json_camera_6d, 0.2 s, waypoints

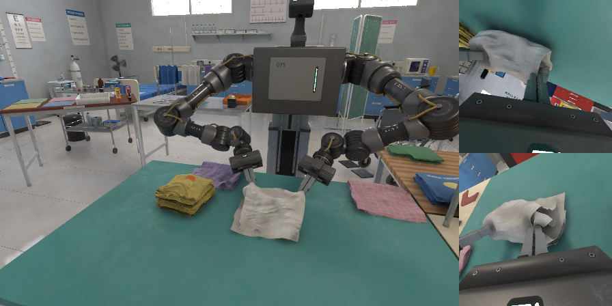R 79 109 857, 21 80 -56, -96 26 2, 2. L 230 125 815, -60 72 -35, 78 44 -44, 2. Base. Camera 1277, 0 -93 -37
{"right": {"position": [0.079, 0.109, 0.857], "rotation": [-0.164, -0.532, -0.831, -0.964, 0.264, 0.022], "gripper": 0.002}, "left": {"position": [0.230, 0.125, 0.815], "rotation": [0.160, 0.536, 0.829, 0.784, 0.441, -0.437], "gripper": 0.002}, "base": [0.000, 0.000, 0.000]}

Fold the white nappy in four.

{"right": {"position": [0.079, 0.110, 0.858], "rotation": [-0.162, -0.536, -0.829, -0.964, 0.266, 0.016], "gripper": 0.002}, "left": {"position": [0.230, 0.126, 0.817], "rotation": [0.158, 0.540, 0.827, 0.781, 0.444, -0.439], "gripper": 0.000}, "base": [0.000, 0.000, 0.000]}
